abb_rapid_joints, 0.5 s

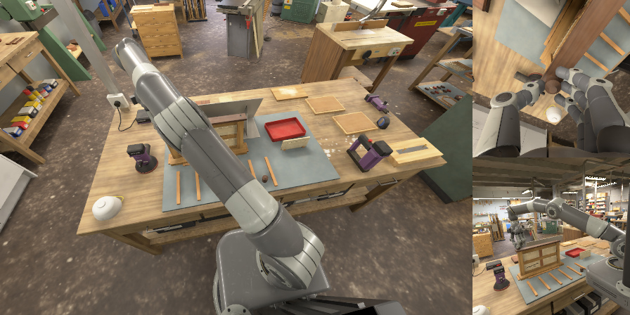R joints -40 54 -25 43 -12 104 140, 685 369 299, -1 0 -100, -86 -51 1, 27, tips 0 -23 175, 30 16 176, 0 27 178, -30 18 176. Torso joints 866. Base. Head -11 53. Camera 13 143 846, 59 -11 -80, -19 -98 0
MoveAbsJ [-39.9,54.4,-25.4,42.7,-12.2,104.3,139.7], vmax, fine, tool0;
g_MoveTo 26.6;
Set_thumb [0.0,-22.8,174.9];
Set_index [30.3,16.3,176.0];
Set_middle [0.0,27.1,178.4];
Set_ring [-30.3,18.1,176.1];
Set_torso [865.9];
Set_base [0.0,0.0,0.0];
Set_head [-10.9,53.3];

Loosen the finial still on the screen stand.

MoveAbsJ [-36.3,52.5,-14.3,44.1,-20.4,101.9,84.8], vmax, fine, tool0;
g_MoveTo 11.6;
Set_thumb [0.0,-11.6,171.0];
Set_index [30.3,13.7,175.2];
Set_middle [0.0,14.9,175.3];
Set_ring [-30.3,15.4,175.3];
